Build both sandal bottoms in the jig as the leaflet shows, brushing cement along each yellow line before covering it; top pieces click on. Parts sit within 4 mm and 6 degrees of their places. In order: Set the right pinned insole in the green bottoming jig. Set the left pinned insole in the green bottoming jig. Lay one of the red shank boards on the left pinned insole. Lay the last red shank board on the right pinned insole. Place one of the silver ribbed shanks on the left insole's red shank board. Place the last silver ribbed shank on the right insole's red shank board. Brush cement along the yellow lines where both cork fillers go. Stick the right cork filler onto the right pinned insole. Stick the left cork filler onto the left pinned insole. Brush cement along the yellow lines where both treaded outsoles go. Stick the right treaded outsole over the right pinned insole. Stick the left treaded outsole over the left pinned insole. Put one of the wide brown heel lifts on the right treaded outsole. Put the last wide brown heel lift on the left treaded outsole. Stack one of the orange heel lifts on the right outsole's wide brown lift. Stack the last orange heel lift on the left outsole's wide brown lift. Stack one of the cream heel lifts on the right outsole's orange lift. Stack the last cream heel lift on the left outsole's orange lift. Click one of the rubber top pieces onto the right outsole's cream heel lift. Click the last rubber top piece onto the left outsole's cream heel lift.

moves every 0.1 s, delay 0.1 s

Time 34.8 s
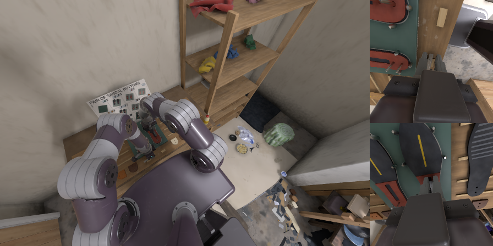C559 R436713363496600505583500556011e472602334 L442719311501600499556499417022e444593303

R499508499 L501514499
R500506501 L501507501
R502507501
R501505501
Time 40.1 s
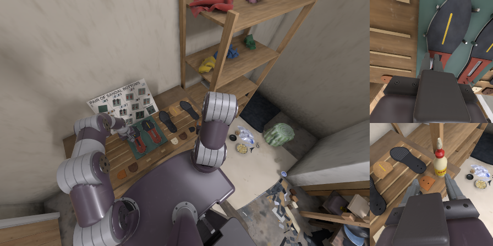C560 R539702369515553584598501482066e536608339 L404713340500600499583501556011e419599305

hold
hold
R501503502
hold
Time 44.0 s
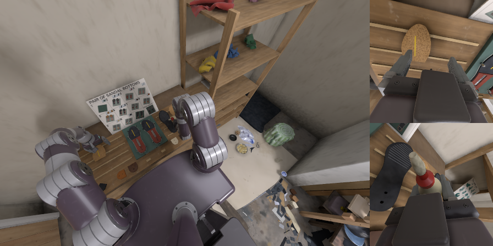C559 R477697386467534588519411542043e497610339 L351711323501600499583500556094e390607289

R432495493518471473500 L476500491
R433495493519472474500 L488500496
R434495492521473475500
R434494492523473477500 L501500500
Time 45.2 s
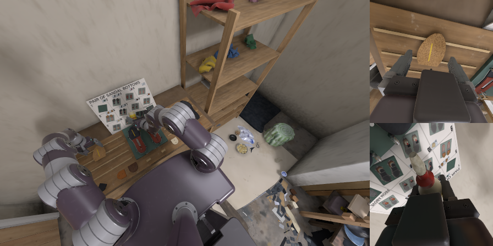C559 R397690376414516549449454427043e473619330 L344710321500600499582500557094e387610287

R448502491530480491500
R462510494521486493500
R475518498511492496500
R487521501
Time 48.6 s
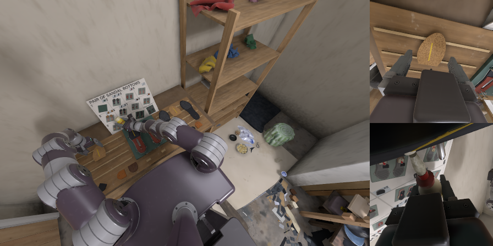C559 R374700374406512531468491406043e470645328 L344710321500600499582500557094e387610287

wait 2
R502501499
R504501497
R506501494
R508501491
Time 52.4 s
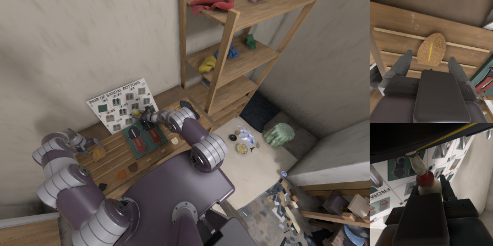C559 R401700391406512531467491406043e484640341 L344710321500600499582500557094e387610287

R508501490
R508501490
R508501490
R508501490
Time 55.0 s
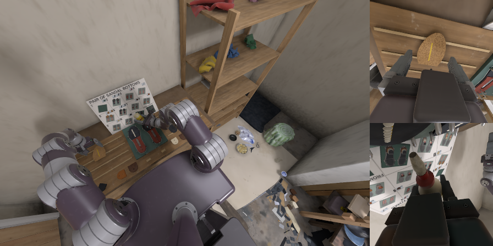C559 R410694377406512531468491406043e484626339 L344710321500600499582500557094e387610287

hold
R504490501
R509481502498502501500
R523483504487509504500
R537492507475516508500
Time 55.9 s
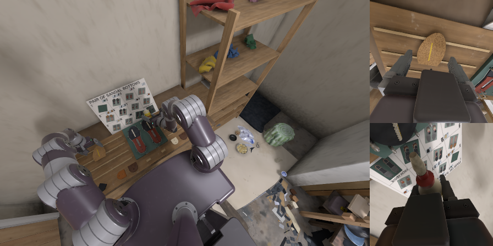C559 R433690380417518553447444436043e491613340 L344710321500600499582500557094e387610287

R557508509470525518500
R557508510470526519500
R557508509472526521500
R556508509474527524500
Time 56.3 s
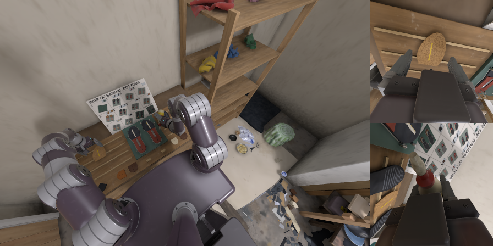C559 R455693384433525570453413486043e499611341 L344710321500600499582500557094e387610287

R556509508475527524500
R557508508476527525500
R557508508479528526500
R556508508481529527500
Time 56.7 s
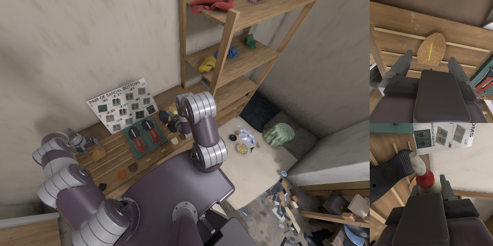C559 R478695386453531582489405530043e508610343 L344710321500600499582500557094e387610287

R556509507482529528500
R556508507483529528500
R555508507486530529500
R555508506489531530500
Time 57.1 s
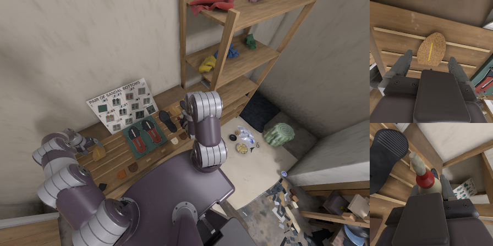C559 R498698388471537589534418545043e515610345 L344710321500600499582500557094e387610287

R555508506490531530500
R555509506491530530500
R555508505493530530500
R554509504496531530500
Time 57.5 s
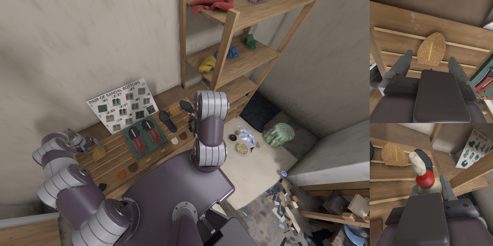C559 R523701390496543590585454526043e529609346 L344710321500600499582500557094e387610287

R550510504498532529500
R546512504499530528500
R536516503499523521500
R525520502499515513500
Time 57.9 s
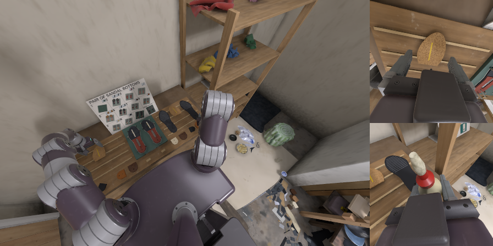C559 R542704391515547587599492487043e537611347 L344710321500600499582500557094e386610287

R514521501499507506500
R506520501
R502513501
hold
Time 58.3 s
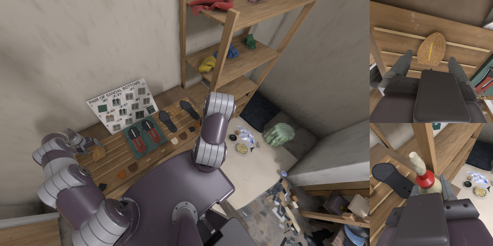C559 R547711392519549585597500478043e538616347 L344710321500600499582500557094e386610287

hold
hold
R501502501
hold
hold
R501503502
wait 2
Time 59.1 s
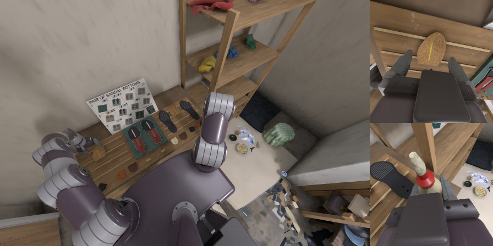C559 R547712392519549585598500478043e538617347 L344710321500600499582500557094e386610287

hold
R501505501 L502509500
R501507501501500501500 L502517501
R501508501 L502523501
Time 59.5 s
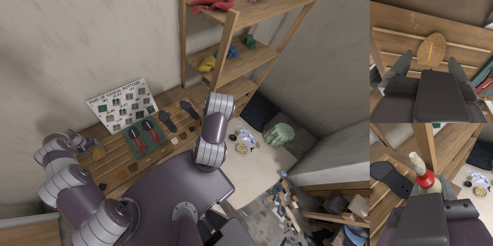C559 R547714392519549585598500478043e538619347 L344713321500600499582500557094e386613287

R501507501 L501523501501500500500
L501519501
R501503501500500500523 L501513500
R501502501 L501507500
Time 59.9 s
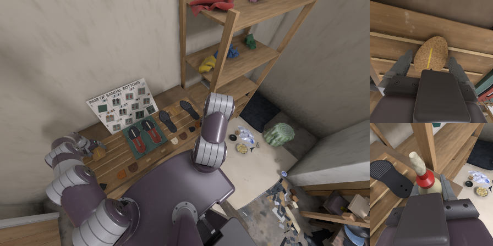C559 R547715392519548585598501478061e539620346 L344721321501600500582500557094e387621286

hold
hold
L502500501500500500460
L502501501500500500460
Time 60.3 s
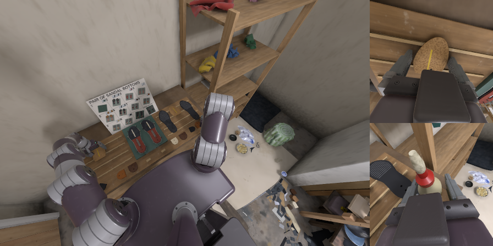C559 R547715392519548586598501478066e538620346 L344722321501600500582500557086e387622286

L501501500500500500460
L501501500500500500490
L501501500500500500490
L501501500500500500490
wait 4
R498495490 L503490501
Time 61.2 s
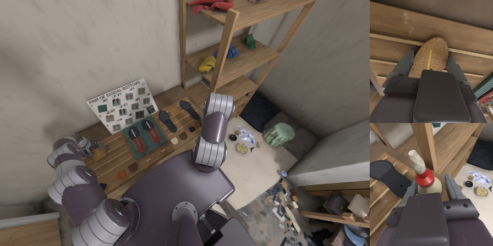C559 R547715392519548586598501478066e538620346 L344722321501600500582500557086e387622286

R496488478 L506480503
R493483469 L518478513
R489481467499499500500 L533486522
R476478475494494499500 L541492530
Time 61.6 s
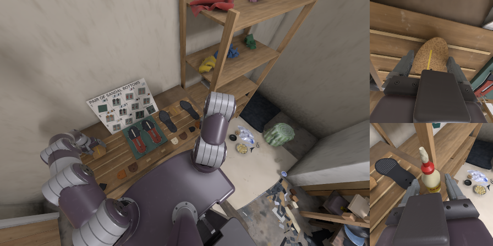C559 R544709382519549585598501478066e538616345 L349715324500600500582500557086e388614288

R461477485488487498528 L544497532
R450480496483482498500 L544500532
R446484504481479497500 L543500532
R445490513479479497500 L544500531
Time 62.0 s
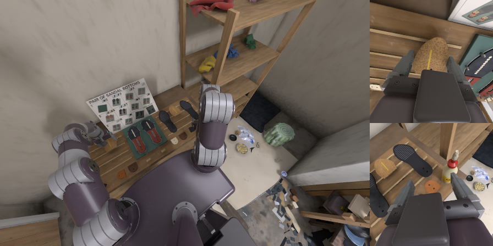C559 R525699377503566575600495501094e525594345 L369713338500600500582500557086e400609298

R447496520479480496500 L545500531
R449503526479481495500 L545500532
R453507531479483494500 L543500532
R457511535479485494500 L541500530
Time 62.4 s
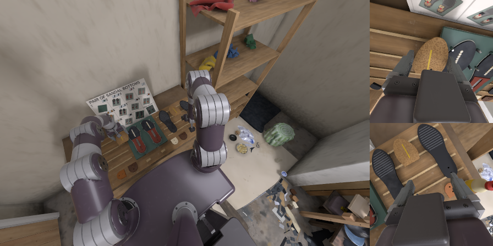C559 R506698385492583556596492525094e515584346 L385713349500600499582500557086e409609304

R462512536481487494500 L536501526
R474511527486491495500 L524501518
R484508518491495497500 L512501510
R490507512493496499500 L506501505
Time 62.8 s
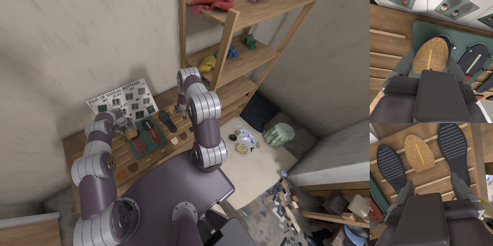C560 R492702398493594532590493542094e505586354 L397712358500600499582500557086e418613308

R492507512494496500500 L505501504
R492506515494497498500 L506501504
R491507513494497497500 L506500504
R487512517490496496500 L504501503
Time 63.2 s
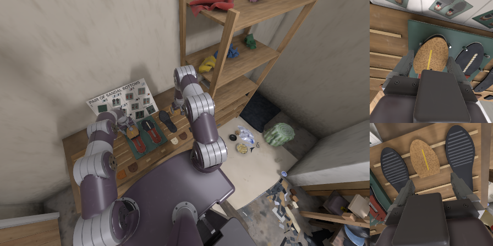C560 R487705403494597522588495547094e502590360 L400712359500600500582500557086e419613309

R479514530486494495500
R478513530485494495500
R484510522487496496500
R492506511492498498500
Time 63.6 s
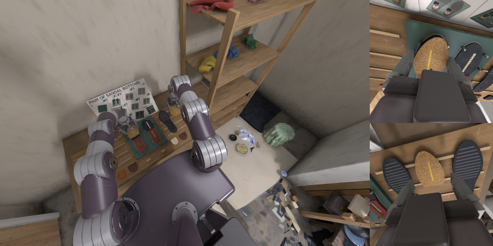C560 R479709414500600502584499554094e498610363 L400713359500600500582500557086e420614309

R498504504
hold
hold
hold
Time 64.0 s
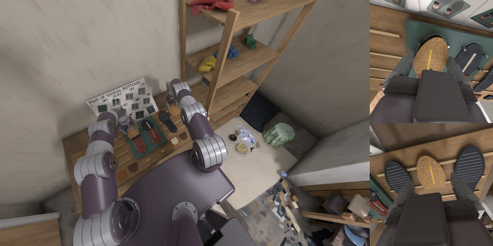C560 R478710415500600499584500555094e498614363 L400712360500600500582500557086e420614309

R500501501
hold
R500500501 L500501502
hold
hold
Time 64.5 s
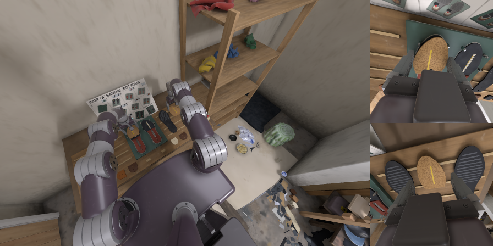C560 R478709415500600500584500555094e498613363 L400713360500600500582500557086e420614309

hold
R500510500500499500500 L501505499499501500500
R500518500 L501509499499502500500
R500523500 L501511500
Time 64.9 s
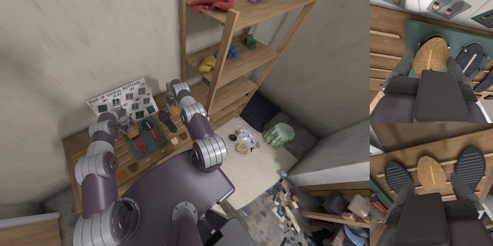C560 R478713414500600500583500556094e498617363 L400714359501600499583500556086e419616309

R501523501 L500509501
R501520501 L501510500
R501515502 L501510500
R500508502 L501508500
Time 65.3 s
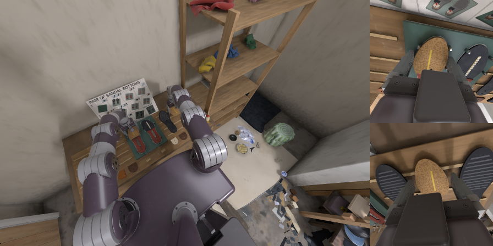C560 R478720414500600499583500556094e498626362 L400718359501600499583500555086e420620309

hold
hold
hold
hold
R500503502500500500460 L501502501500500501510
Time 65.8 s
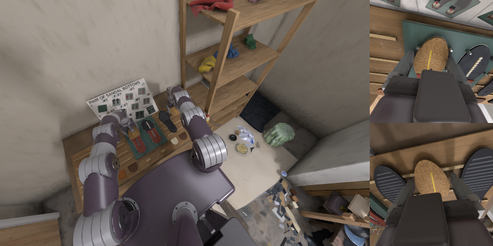C559 R478721414500600500583500556094e498627362 L399718359501600499583500555086e419621309

R501503502500500500460
R501503502500500500460
R501503501500500500490
R501503501500500500490
R501503501500500500490
hold
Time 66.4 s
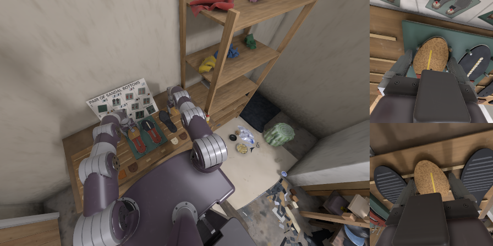C560 R478721415500600500583500556086e498627361 L400719359500600499583501555094e420620309

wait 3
R499489500 L500489500
R494478497 L499478495
R479477488 L494479479
R464487475 L489489459500500500476
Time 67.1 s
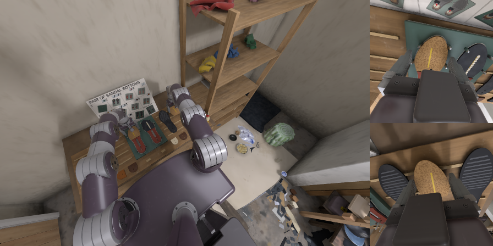C560 R476715413500600500583500556086e495617361 L399713358500600499583501555094e418610308

R455494468 L486496449
R452497467 L485500446499499500500
R453499467 L486502446499499500500
R453500467 L486502446
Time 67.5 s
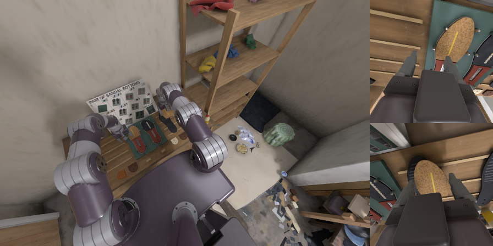C559 R459712402501600500583499556086e486611358 L394711340500600500583500555070e414599303

R454500467 L486501447
R454500467 L487501451
R455500468 L491501462
R458500470 L494501474499499500500
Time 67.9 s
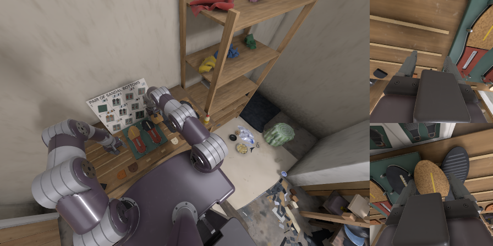C559 R437712387501600500583499556086e471611347 L387711316500600500583500556070e405590293

R468500477 L497501488
R479501484 L500501496
R490500493
hold
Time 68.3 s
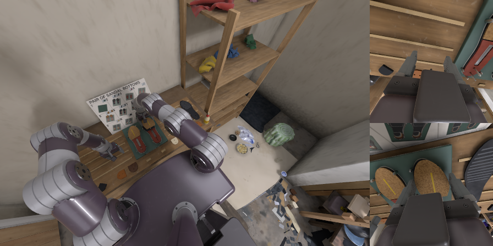C559 R425711378501600500583499556086e466613342 L386711312501600499583500556070e404590291

R501501500
hold
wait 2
R503500500
hold
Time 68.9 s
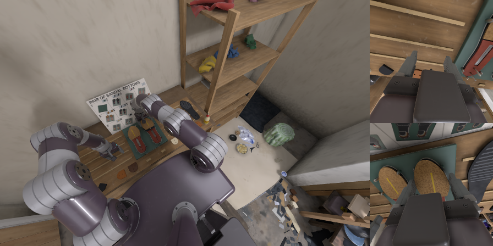C559 R424711378500600500583500556086e466613342 L385711312500600499583500556070e404590291

hold
hold
R502505499
R502509498
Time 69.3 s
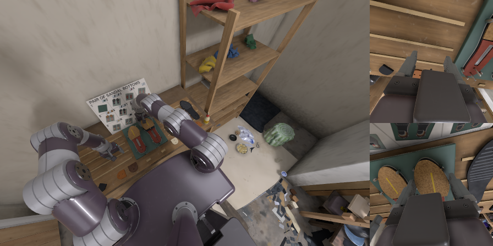C559 R424711378500600500583500556086e466612342 L385711312500600499583500556070e404590291

R502511498
R502510499
R502510500
R502510500
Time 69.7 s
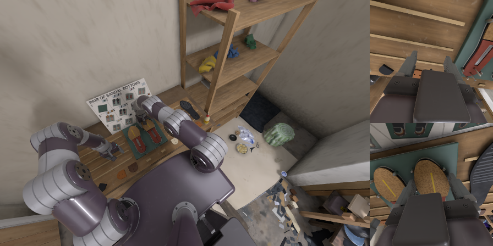C559 R425715377500600500583500556086e466615342 L385711312500600499583500556070e404590291

R501507500
R501503500500500500510
hold
hold
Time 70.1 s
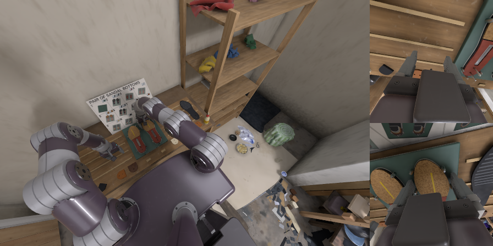C559 R425718377501600500583500556094e466618342 L385711312500600499583500556070e404590291

hold
hold
hold
R501487501
R502474501
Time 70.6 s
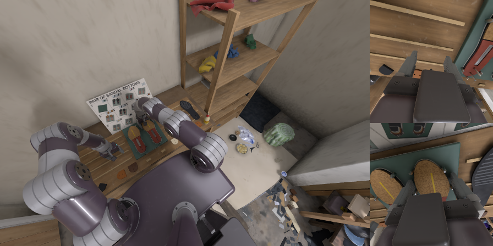C559 R425717377501600500583500556094e466618342 L385711312500600499583500556070e404590291

R509467501502501502500
R517470499504501504500
R515480499503501503500
hold
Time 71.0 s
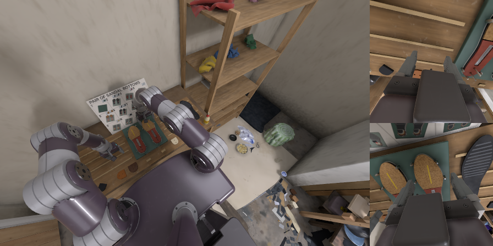C559 R429704377497600504584501555094e468599342 L385711312500600499583500556070e404590292

hold
R501502501500500500472
R514501500503501504500
R536500499509503509500
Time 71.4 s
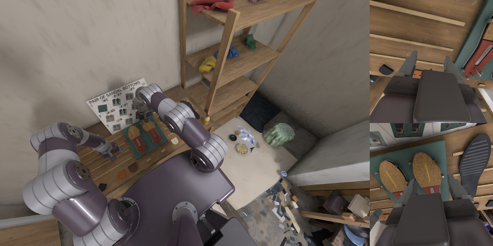C559 R430704377496600505584501554067e468598342 L386711311501600499583500556070e404590291

R543499498510503510500
R534499498508502506500
R523499502505502503500
R520500502503502504500
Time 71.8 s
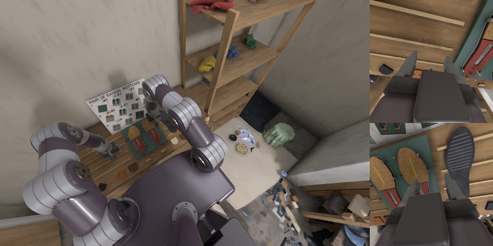C559 R445703377486597519586503551066e475587344 L385711312500600499583500556070e403590292

R522502498503502504500
R523502499504502503500
R531500502506504504500
R547498503510506506500
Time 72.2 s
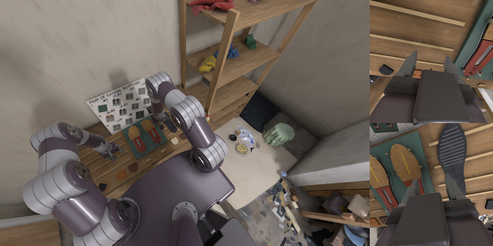C559 R454703375481595526588504548066e481584344 L385711312501600499583500556070e404590292

R558500498512508507500
R559500498513510507500
R559500498514511506500
R559500499514512504500
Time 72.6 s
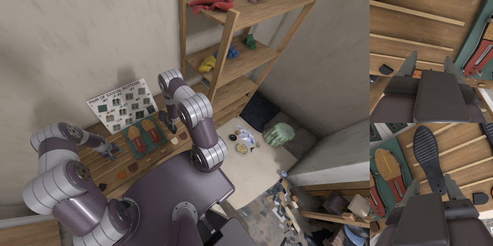C559 R474703374477588542592506538066e489584347 L385711312500600499583500556070e403590291

R560500499514513503500
R561501499514515503500
R561501499514516502500
R562501500514517500500e527533517 Le495502495
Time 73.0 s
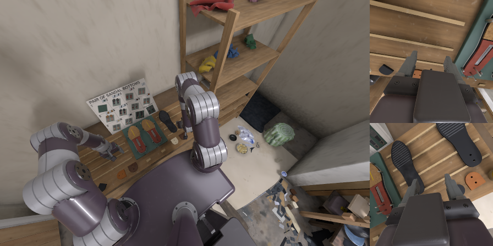C559 R501702373484574565598505519066e509593353 L385711312500600499583500556070e403590291

R563502500514517499500
R563503499514517498500
R562503499514518497500
R560502498513519496500
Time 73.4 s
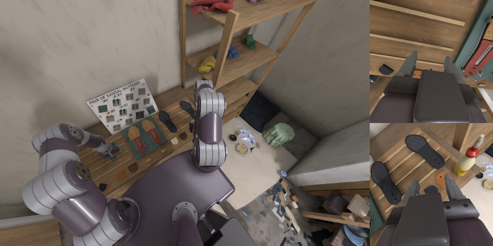C559 R526703371502560580600502495066e529607356 L385712311500600499583500556070e403591291

R550502499511516496500
R537502499508512497500
R522502500504507498500
hold
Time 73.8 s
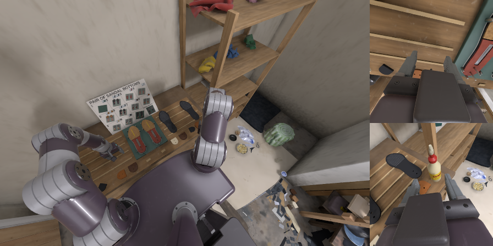C559 R541702370518550584598500479066e538613354 L385712311500600499583500556070e403591291

R503503502
hold
hold
hold
hold
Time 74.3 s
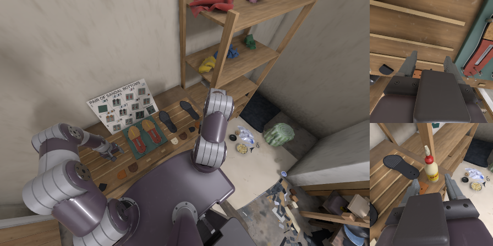C559 R542703371519550584598500478066e540614353 L385712311500600499583500556070e403591291

R501503502
hold
hold
hold
R504508510
